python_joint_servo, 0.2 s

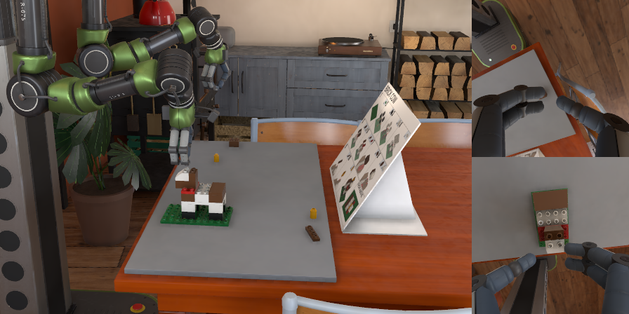R joints 12 -11 118 41 -109 93, 380 -219 147, 1 -1 -100, -3 -100 1, 39, tips 0 -29 130, 12 27 131, -12 27 130. L joints 23 -11 123 -23 -79 -146, 389 392 183, 0 0 -100, 51 86 0, 16, tips 0 17 129, 12 -16 131, -12 -16 131. Torso joints 692. Base. Camera 606 -1517 610, -8 94 -33, 100 8 0
right.servo_j([0.202, -0.198, 2.067, 0.720, -1.901, 1.630])
right.gripper.move(0.039)
right.move_thumb(0.000, -0.029, 0.130)
right.move_index(0.012, 0.027, 0.131)
right.move_middle(-0.012, 0.027, 0.130)
left.servo_j([0.404, -0.192, 2.155, -0.396, -1.387, -2.548])
left.gripper.move(0.016)
left.move_thumb(0.000, 0.017, 0.129)
left.move_index(0.012, -0.016, 0.131)
left.move_middle(-0.012, -0.016, 0.131)
torso.move(0.692)
base.move(0.000, 0.000, 0.000)

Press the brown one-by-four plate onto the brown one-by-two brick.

right.servo_j([0.187, -0.199, 2.072, 0.715, -1.894, 1.642])
right.gripper.move(0.038)
right.move_thumb(0.000, -0.028, 0.129)
left.servo_j([0.418, -0.188, 2.147, -0.385, -1.381, -2.558])
left.move_thumb(0.000, 0.017, 0.130)
left.move_index(0.012, -0.015, 0.131)
left.move_middle(-0.012, -0.015, 0.131)
base.move(0.001, 0.037, 0.000)
